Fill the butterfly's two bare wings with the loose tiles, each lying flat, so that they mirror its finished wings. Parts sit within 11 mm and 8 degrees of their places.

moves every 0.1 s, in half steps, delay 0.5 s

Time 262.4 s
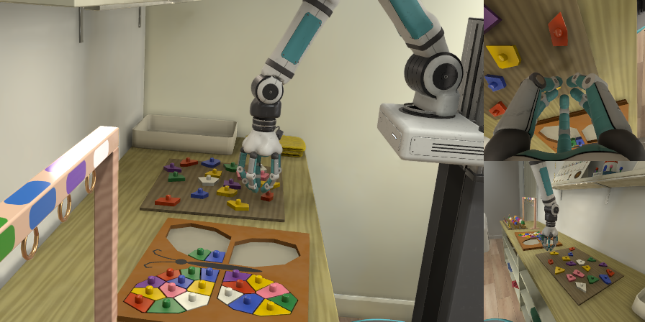C517 R522621608500600499514499401023t500481647i518494647m511515646r488516646l481494647e576472617

hold
hold
R502498501
Rt500502500i498500500l501500500
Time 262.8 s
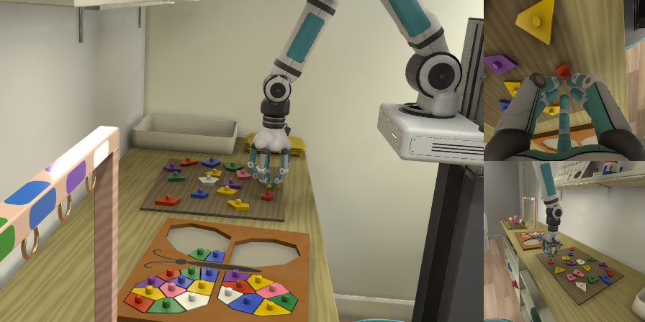C517 R528625623500600500517500401023t500481647i518494647m511515646r488516646l481494647e576472623

R502514501t500505500i495501500m498497500r502497500l504501500
R502530501t500506500i495501500m497496500r503496500l505502500
R502528501t500506500i494502500r503496500l505502500
R501516503t500506500i494502500m497496500r503496500l505502500
R502506501t500506499i494502499m497496500r503496500l505502500
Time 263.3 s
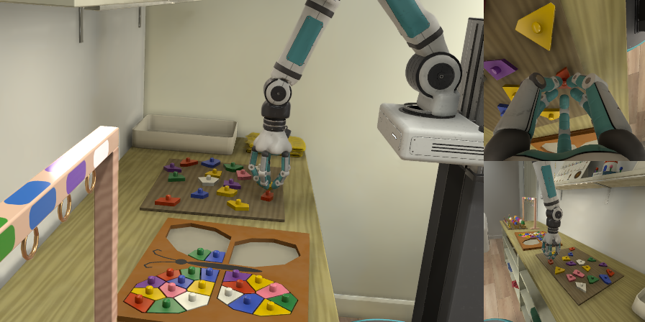C517 R528625623500600500517500401022t500481647i518494647m511515646r488516646l482494647e575472624

Rt500501499i498501499m500500499r500499500l505502500
Rt500506497i492502496m496494496r504494496l507502496
Rt500511493i486504491m492489491r508489491l513504491
Rt500515491i480506486m488484488r512484487l518506487
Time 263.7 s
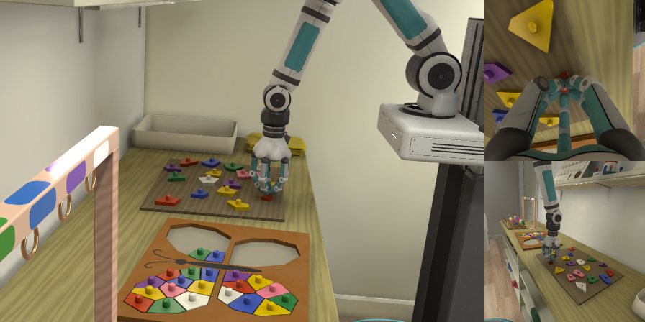C517 R528630623500600500517500401012t500488647i513496648m509512647r491512647l487496647e571475623

R503500502r511485488
R503482502500504500500i481506488l517505489
R502462501500512500500r511485489
R495450488500524500500
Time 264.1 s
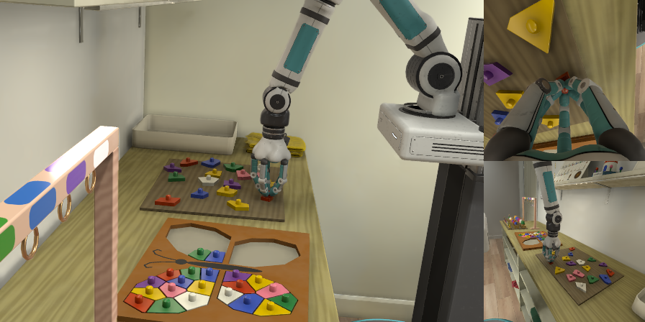C517 R528630623500600500517500401010t500489647i511496647m508511646r492511647l488496647e571476623

R487450474500532500500
R477460459500536500500
R473474450500536500500
R472488445500536500500
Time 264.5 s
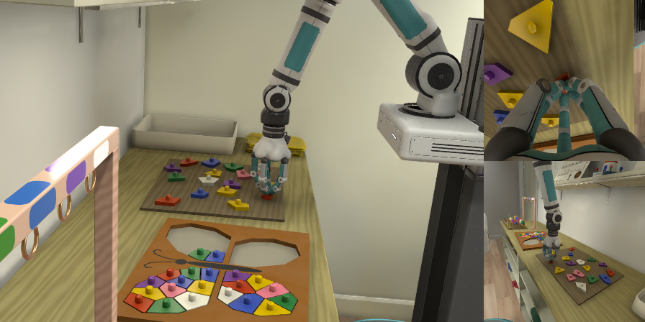C517 R528627623500600500513500401009t500490647i511497647m508511646r492511646l489496646e574473623

R472494445500536500500
R470496444497538501500
R472498445497538501500
R472498445500536500500
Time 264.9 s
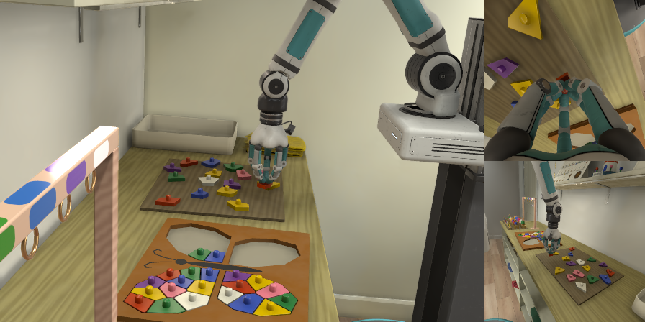C517 R522618613500600501484501401009t500490647i511497647m508511646r492511646l489496646e578470620

R471498442500536500500
R470498444499536502500
R472498445499536502500i481505488m489486489r512486489l517506488
R472498445500538500500
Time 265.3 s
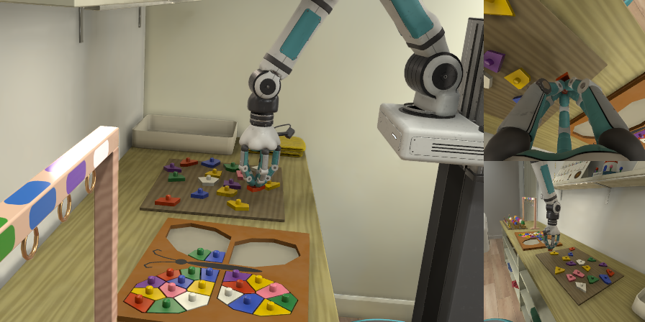C517 R517618602500600500460500408009t500490647i511497647m508511646r492511646l489496646e575473614

R472498445498538499500
R470498444497536501500
R470498444499536502500
R470498444499536502500
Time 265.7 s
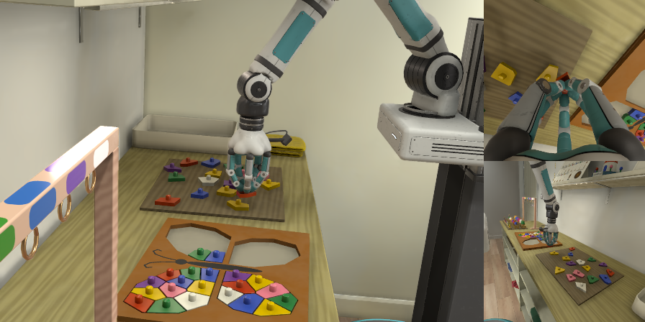C517 R510618589500600501437500422009t500490647i511497647m508511646r492511646l489496646e572477608

R472498445500536500500
R472498445500538500500
R470498444499538502500
R472498445499536502500
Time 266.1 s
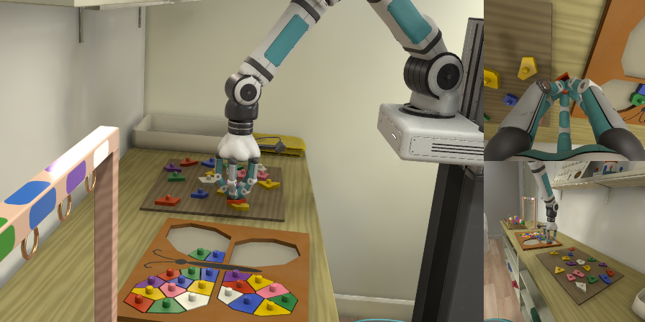C517 R503618577500600500418500443009t500490647i511497647m508511646r492511646l489497646e569482602

R472498445499536502500
R470496444499536502500
R470496444498536499500
R472498445498536499500
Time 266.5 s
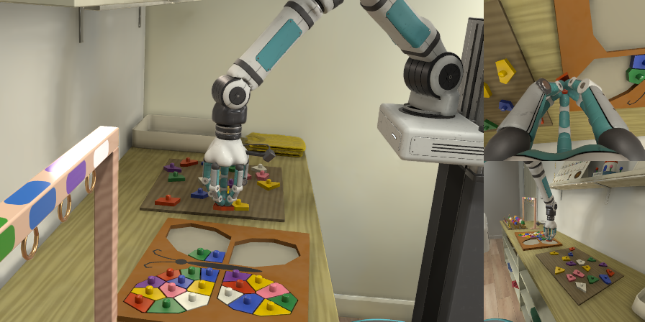C517 R496618564500600501405500468009t500490647i511497647m508511646r492511646l489497646e566487596

R472500445499536502500
R472500445499538502500
R473504443499538502500
R474514446500536500500
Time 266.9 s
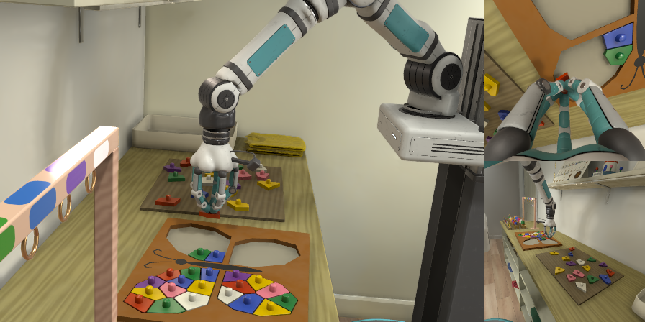C517 R490618552500600500400500494009t500490647i511497647m508511646r492511646l489497646e562495590

R475522451500536500500
R482530467499530502500
R491532483499522502500
R498520496
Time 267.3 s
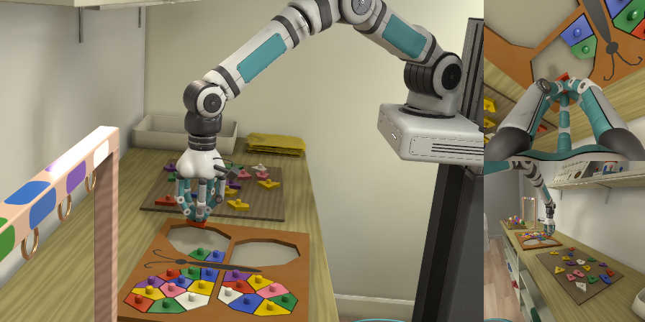C517 R483619539500600500403500522009t500490647i511497647m508511646r492511646l489497646e559505584

R502506501499504502500
hold
hold
hold
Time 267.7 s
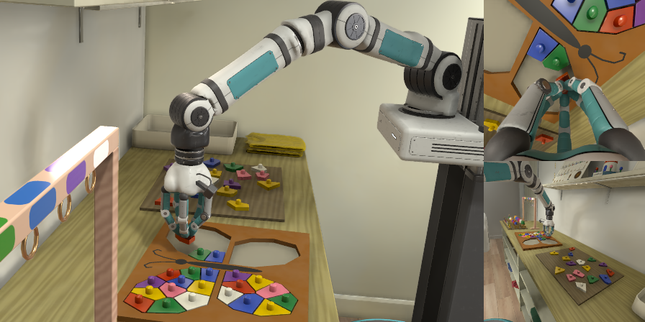C517 R479625531500600501410500543009t500490647i511497647m508511646r492511646l489497646e556517579

hold
R502500501498500499500t501513492m488486489l516506489
R503506502
R503508502498500499500
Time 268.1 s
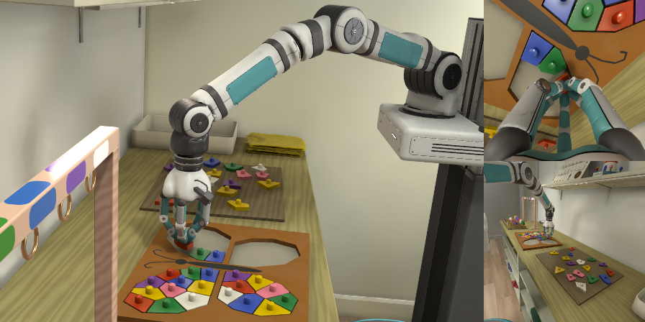C517 R479627531500600500411500545009t500490647i511497647m508511646r492511646l489497646e556517579

R503508502
R502508501
R502508501
R500506500500498500500
R501504498
R503502499
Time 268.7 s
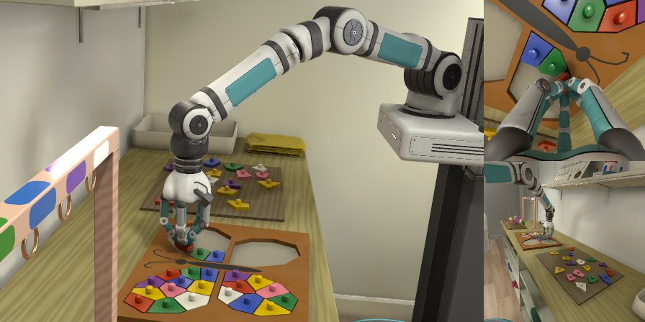C517 R479628531501600499411501545009t500490647i511497647m508511646r492511646l489497646e556519579

hold
hold
Rt501508495i487504492m492491493r509491493l511504493
Rt500502499i497501499m498498499r502498499l503501499
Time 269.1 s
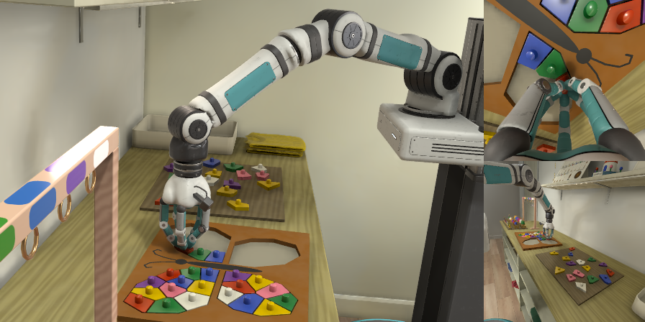C517 R479630531501600499410501544009t500490647i511497647m508511646r492511646l489497646e555521579

Rt500499500i501500500m500501500r500501500l499500500
hold
Rt500499499i501500499m500500499r500500499
Rm500501499r500500499l499500499
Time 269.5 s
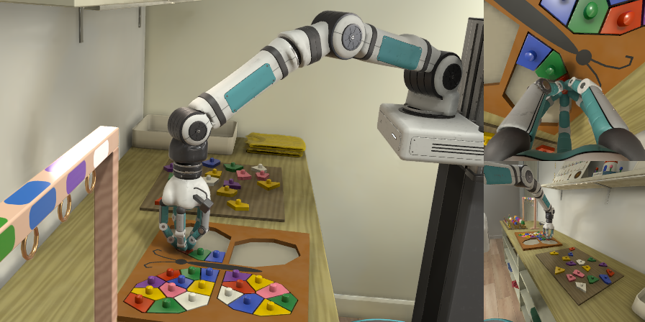C517 R479631530501600499410501544010t500490647i511497647m508511646r492512646l489497646e555521579

Rt500496500i503499500m502503500r498503500l497499500
Rt500492500i507497500m504506500r496505500l494498500
Rt500494500i508497499r496505500
Ri506498500m502502500r498502500l497499500
R502492501500498500500i501499500r500500501
R501472503500494500500m499498500r501498500
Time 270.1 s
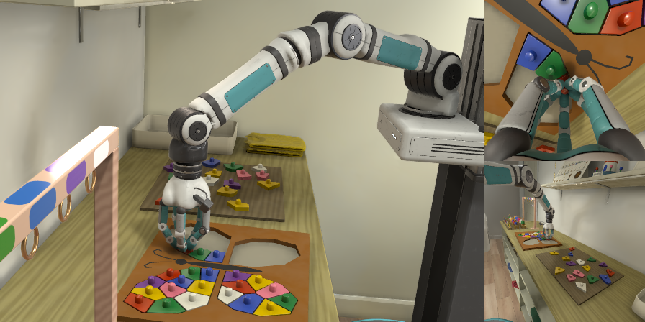C517 R479631530501600499410501544017t500486647i514496647m510514646r490514646l486496646e555521579

R499454513500492500500i498500500
R493452552500490500500
R489464588500490500500r501499500
R485478607500490500500
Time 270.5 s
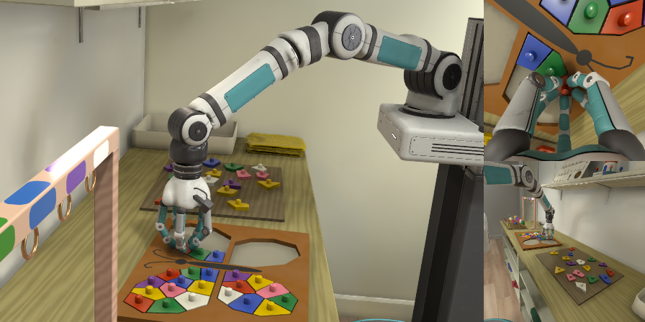C517 R479631530501600499410501544025t500481646i520494646m513517646r487517647l482494646e555521579

R484490608500490500500
R485496609500490500500
R485498609500488500500
R484498611500488500500
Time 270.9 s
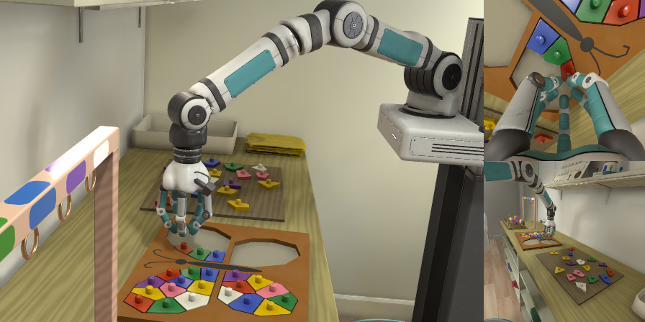C517 R477622540501600499407501537023t500481646i518494646m512516646r488516646l482494646e556511584

R483498610500490500500
R484496611502490501500
R484498611502490501500
R483496610500490500500
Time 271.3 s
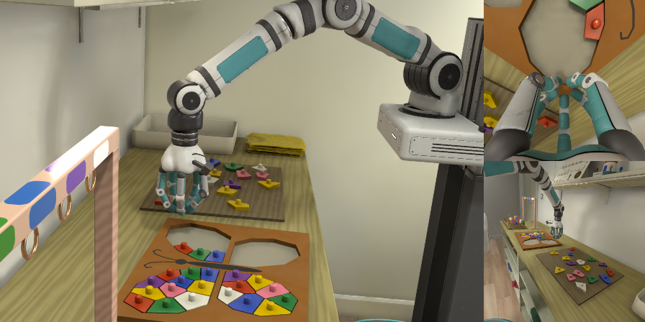C517 R473621566501600499404501529022t500481646i518494646m512516646r489515647l482494646e554504596

R483498610500490500500
R485498609502490501500
R485498609502488501500
R483498610500488500500
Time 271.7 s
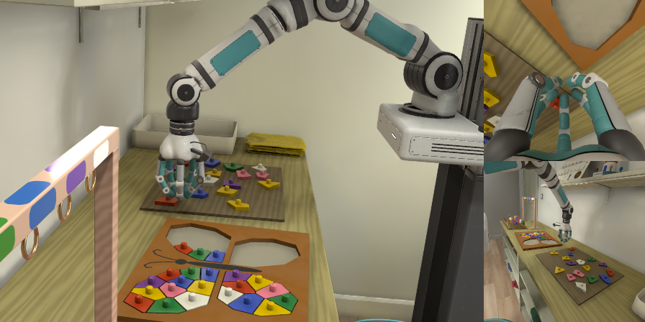C517 R469621590501600499402501521022t500481646i518494646m512516646r489515647l482494646e552501607

R483498610500490500500
R484498611500490500500
R485498609502490501500
R484498611502490501500
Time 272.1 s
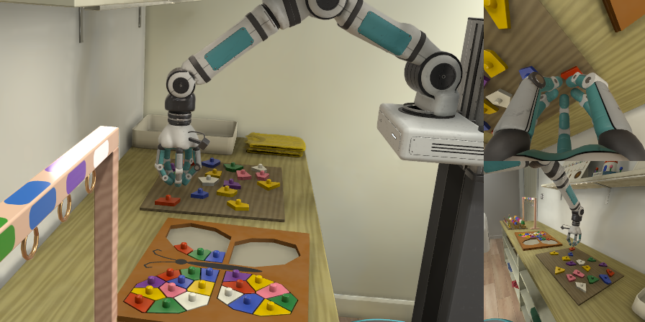C517 R466621611501600499401501514022t500481646i518494646m512516646r489515647l482494646e550502618

R483498610500490500500
R485500609500490500500
R485500607502490501500
R486502600502490501500
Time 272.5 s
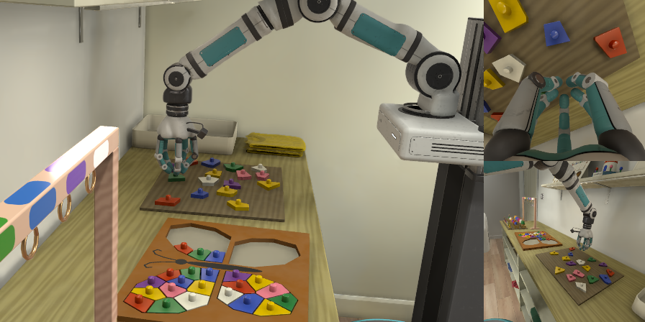C517 R462621635501600499400501506022t500481646i518494646m512516646r489515647l482494646e548505630

R488508585500490500500
R493516556500488500500
R497520529502490501500
hold
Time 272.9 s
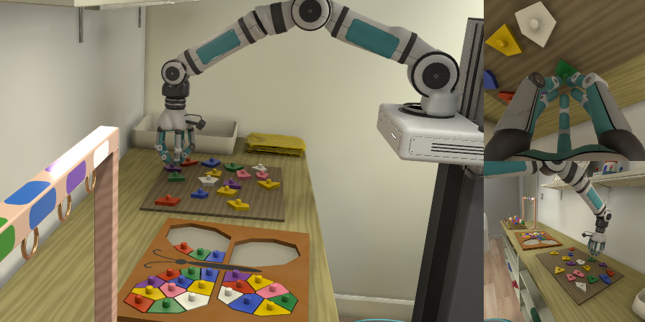C517 R458621658501600499400501498022t500481646i518494646m512516646r489515647l482494646e547512641

R502500501
hold
hold
R500498500
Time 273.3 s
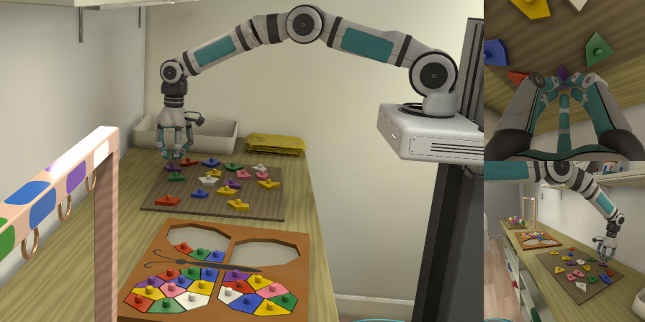C517 R456625671501600500400501490022t500481646i518494646m512516646r489515647l482494646e546520647

hold
R503512499
R503528499
R501530498499500502500
R500518500
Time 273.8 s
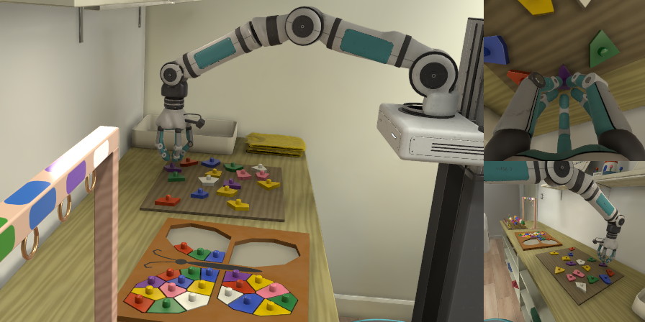C517 R456625672501600500400501490022t500481646i518494646m512516646r489515647l482494646e546521647

hold
hold
hold
hold
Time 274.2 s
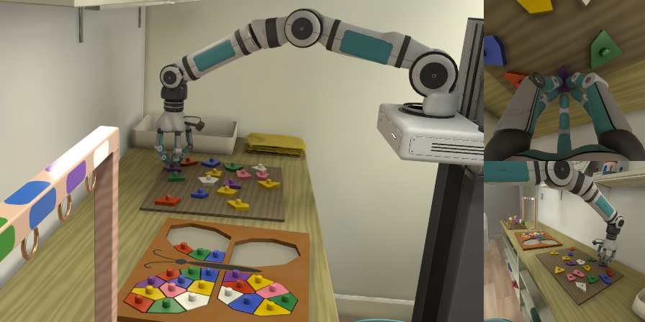C517 R456629671501600500400501490022t500481646i518494646m512516646r489515647l482494646e545524647

R503500499
R504500498r499501500
hold
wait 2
Rt500503500i497501500m498498500r502497500l504501500
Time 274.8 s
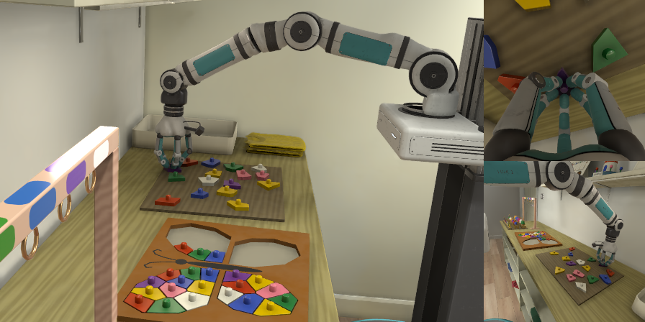C517 R456631671500600500400500490022t500481646i518494646m512516646r489515646l482494646e545524647

Rt500504500i496502500m498497500
Rt500504500i496502500r503497500l504501500
Rt500504500i496502500m498497500r503496500l504501500
Rt500504500i496501500m498497500l504501500
Rt500499500i495501500m498497500r503496500l500499500
Ri499500500m497497500r500499500l499499500
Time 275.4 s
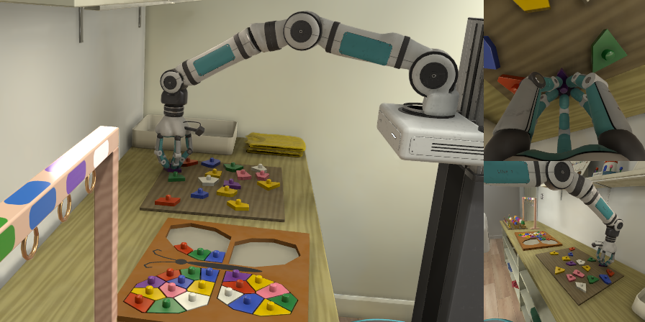C517 R456631671500600500400500490019t500483646i516494646m510514646r490514646l484495646e545524647

Rm497497501
Ri501500499m497496500r500501499
Rt500502499i497502498m499498498r503497498l503501498
Rt500507496i489504494m495493494r507491494l510504494
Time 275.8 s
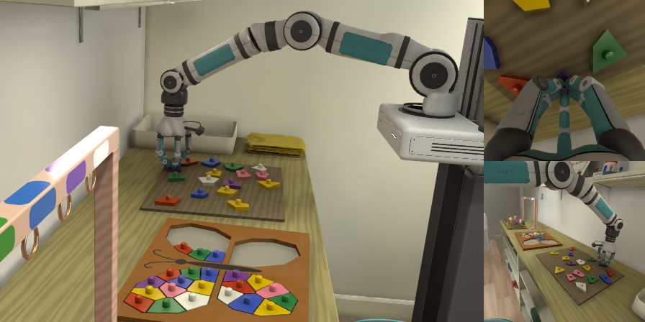C517 R456630671500600500400500490012t500486647i513496647m509512646r492511647l486496647e545524647

Rt500512493i483506490m491488489r511486490l517506490
Rt500513493i482506489m490486489r511485489l518506489
Rt500512494
R502484501500494500500t500511494l517505490
R503462499500486500500
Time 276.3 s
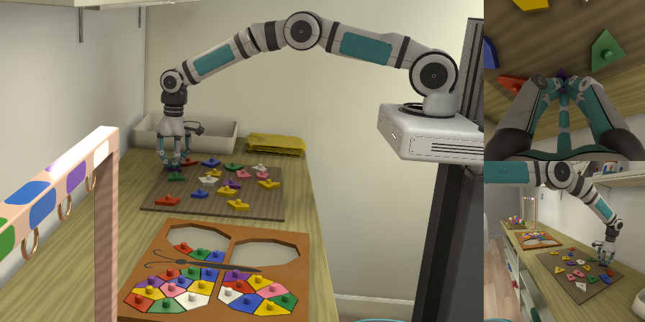C517 R456631671500600500400500490010t500485646i512496646m506509646r493510646l486495646e545524647

R504448489500478500500
R506446469500468500500
R507458451500464500500
R509472440500462500500
R510486434500462500500
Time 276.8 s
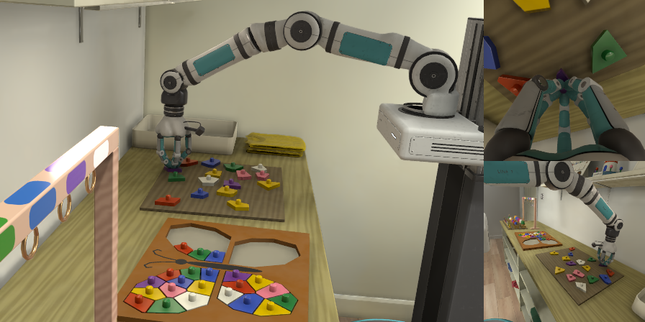C517 R456629671500600500401500487008t500486646i511496646m506509645r493509646l487496646e545521647

R511492433500462500500
R512496431500462500500
R512496431500462500500
R511498433498462499500
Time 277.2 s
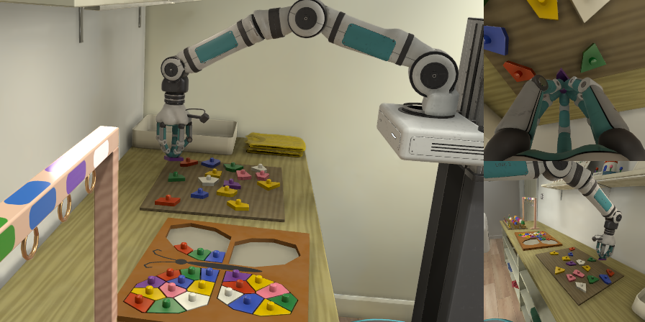C517 R457619664500600500407500464008t500486646i511496646m506509645r493509646l487496646e547512642

R510498434498462499500
R511498433500462500500i482506489m492487491r510485489
R511498433500462500500
R511498433499462502500
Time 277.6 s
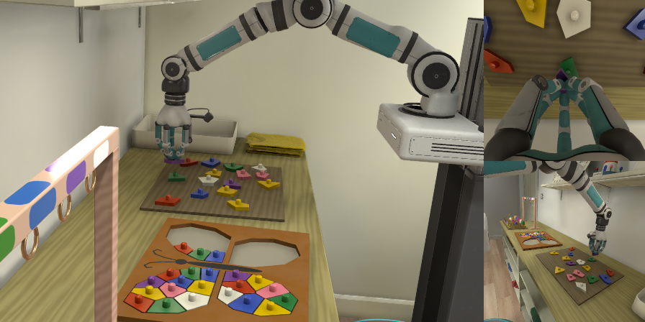C517 R459618649500600500421500439008t500486646i511496646m506509645r493509646l487496646e548507635

R511498433498464499500
R511496433498464499500
R512498435500462500500
R513498434499462502500
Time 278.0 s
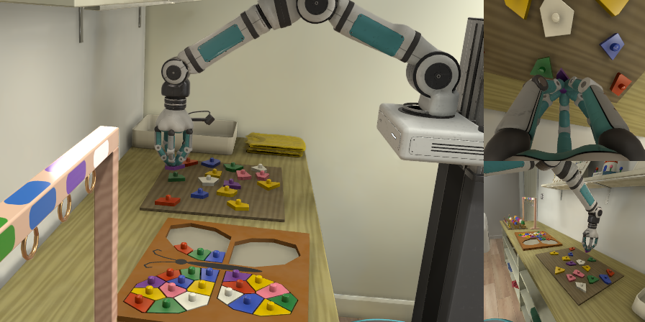C517 R461618634500600500441501419008t500486646i511496646m506509646r493509646l487496646e549504628

R511498433499462502500i482507488
R510496434500462500500
R512498435500462500500
R511498433498462499500
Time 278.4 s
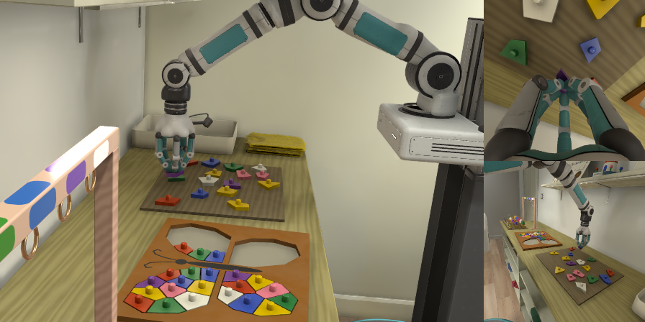C517 R463618619501600500466500406008t500486646i511496646m506509646r493509646l487496646e550502621

R511498433498462499500
R510498434500464500500
R512498435499464502500
R513496434499462502500
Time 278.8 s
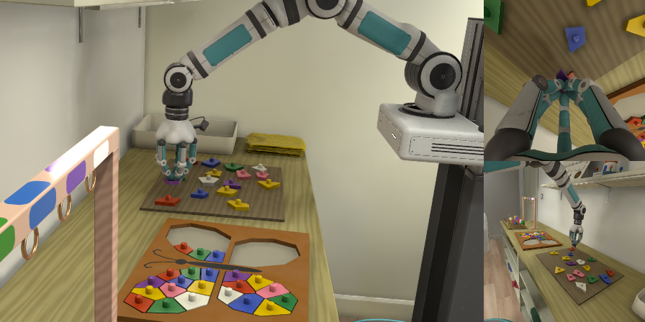C517 R465618604500600500494500400008t500486646i511497646m506509646r493509646l487496646e551501614

R510496434500462500500i481506487l516506490
R510496434500462500500
R511498433498462499500
R513498434498462499500
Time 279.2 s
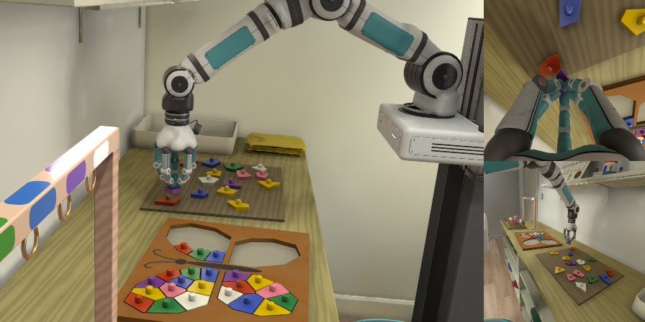C517 R467618589500600500522500402008t500486646i511497646m506509646r493509646l487496646e552502607

R512498435500462500500
R510498434499462502500
R511498433499464502500
R513500434500464500500i481507487m493488491r511484488l517505490
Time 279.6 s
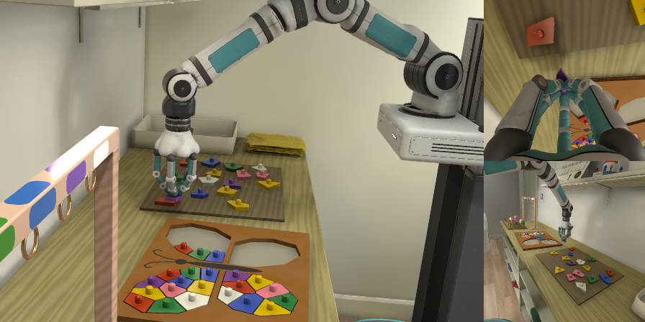C517 R469618575500600500549500413008t500486646i511496646m506509646r493509646l487496646e553504600

R512502435500462500500
R509512436497462501500
R511522441498462499500
R508530458500468500500
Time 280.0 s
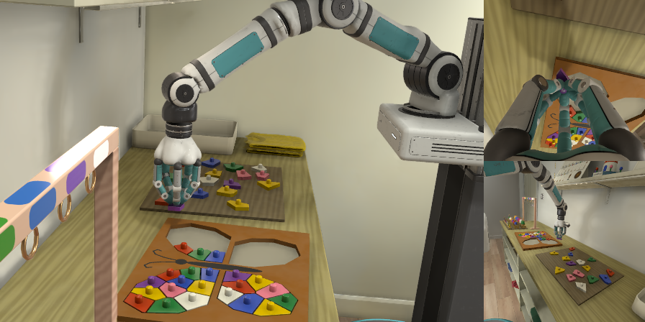C517 R471618560500600500572500430008t500486646i511496646m506509646r493509646l487496646e554507593

R506532478499478502500
R503522495499488502500
R502508501
hold
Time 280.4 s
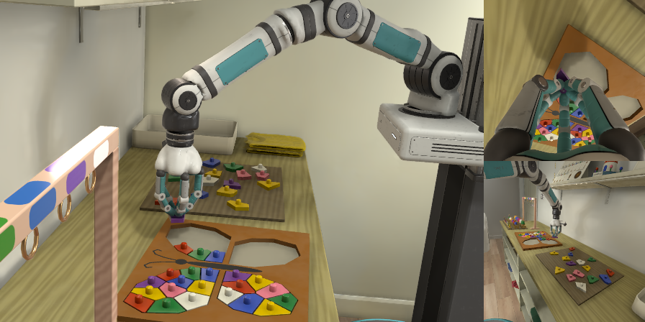C517 R473621545500600500588500453008t500486646i511497646m506509646r493509646l487496646e554513586

hold
Ri481507486m493489492
hold
R502496504
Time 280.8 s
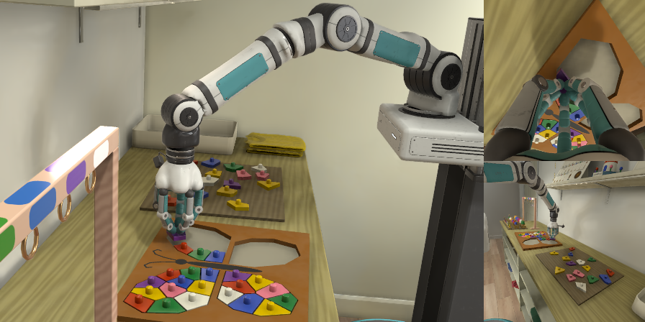C517 R473627541500600500594500467008t500486646i511497646m506509646r493509646l487496646e554517584

hold
R501496503
hold
hold
hold
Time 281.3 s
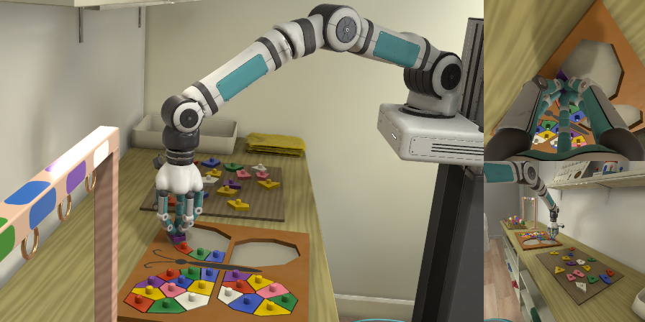C517 R473627541500600500594500466008t500486646i511497646m506509646r493509646l487496646e554517584

R505500503
R507504504498502499500
R504506505
R502508504
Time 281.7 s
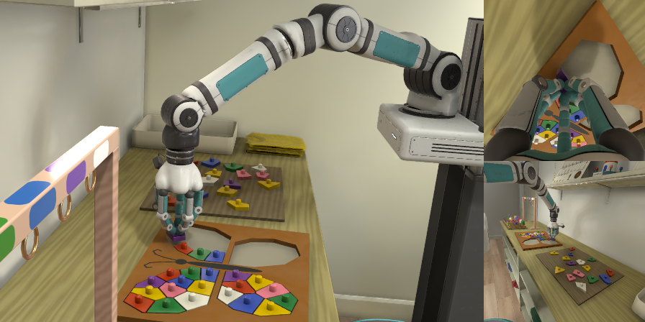C517 R473627541500600500594500466008t500486646i511497646m506509646r493509646l487496646e554517584

R502508501t501511494i480507486m494489493
R502506501
R500506500
R500506500
R502504501
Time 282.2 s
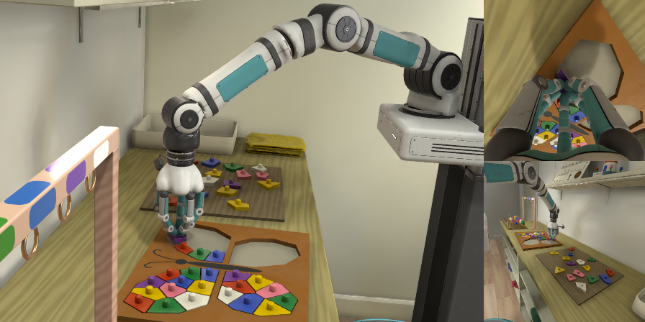C517 R474628542500600500594499466008t500486646i511497646m506509646r493509646l487496646e553517584

R502500501
hold
hold
Rt500506497i489504493m497494497r506490494l509503495
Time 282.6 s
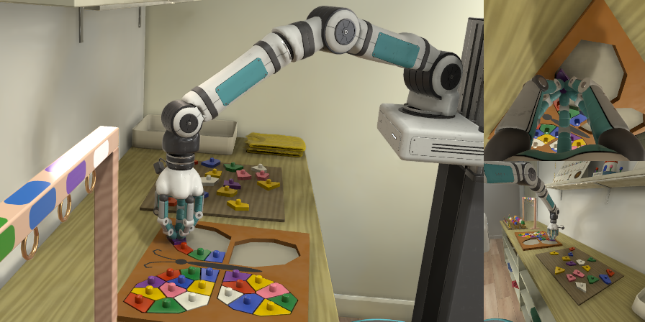C517 R474630541500600500594500466008t500486646i511497646m506509646r493509646l487496646e553519584

Rt500501500i499500500m500499500r501499500l501500500
Rt500499500i501500500m500501500r500501500l499500500
hold
Rt500499499i500500499m500500499r500500499l499500499
Ri500500499m501501499r499500499
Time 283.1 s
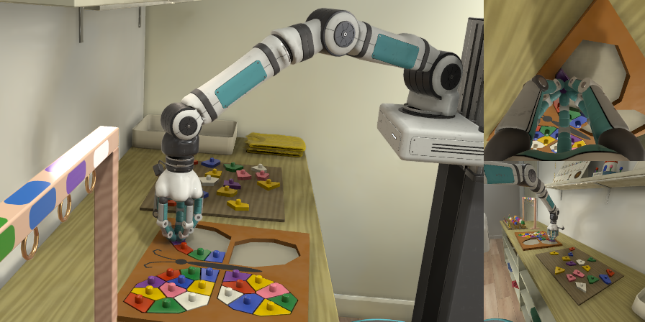C517 R474631541500600500594499466008t500486646i511497646m506509646r493509646l487496646e553520584

Rt500497499i503499499m502503499r498502499l497499499
Rt500497500
Rt500498500r498503500l498499500
Rt500500501i503499501m502503501r498503501l499499501
R502488501500502500500t500500501i503499501m502502501
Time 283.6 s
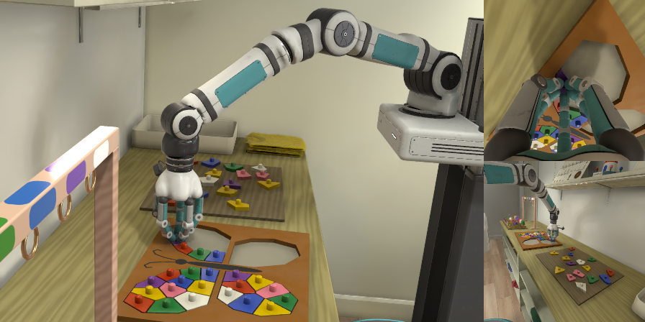C517 R474631541500600500594499466013t500484646i513496646m507511646r492511646l485496646e553520584

R502468504500506500500m502502501
R504454521500510500500t500499500
R508454555500512500500
R509466584500512500500
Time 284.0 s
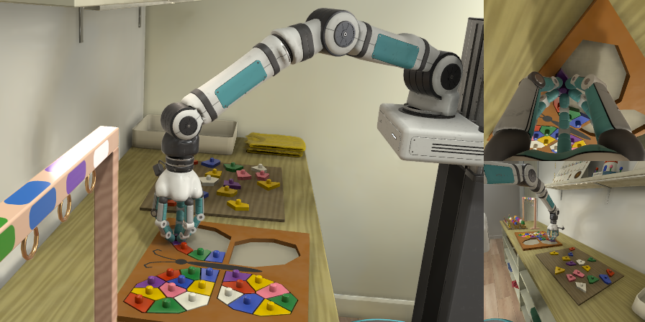C517 R474631541500600500594499465019t500482646i516495646m509514646r490514646l482494646e553520584

R512480599500512500500
R513492602500512500500
R513496602500512500500
R512498604500510500500
